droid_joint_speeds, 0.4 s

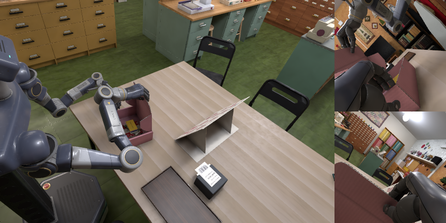R joints 16 78 -71 105 12 -90 67, 571 -9 280, 57 1 -82, 82 4 57, 0, tips 15 39 124, 19 52 125, 4 52 125, -13 51 122, -28 53 110. L joints 48 30 -34 77 96 -100 -88, 461 166 77, 17 -64 -75, 2 76 -65, 29, tips 15 -24 124, 21 -69 125, 4 -68 124, -12 -70 122, -28 -72 109. Torso joints 466. Base. Camera 197 -702 992, 43 55 -71, 85 -52 11

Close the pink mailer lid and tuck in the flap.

[0.14, -0.24, -0.61, 0.29, -1.05, 0.08, 0.48, 1.00, 0.000, 0.000, 0.000, 0.000, 0.000, 0.000, 0.000, 0.000, 0.000, 0.000, 0.000, 0.000, 0.000, 0.000, 0.000, 0.00, 0.00, 0.00, 0.00, 0.00, 0.00, 0.00, 0.85, 0.000, 0.000, 0.000, 0.000, -0.003, 0.000, 0.000, 0.000, 0.000, 0.000, 0.000, 0.000, 0.000, 0.000, 0.000, -0.001, 0.000, 0.000, 0.000]
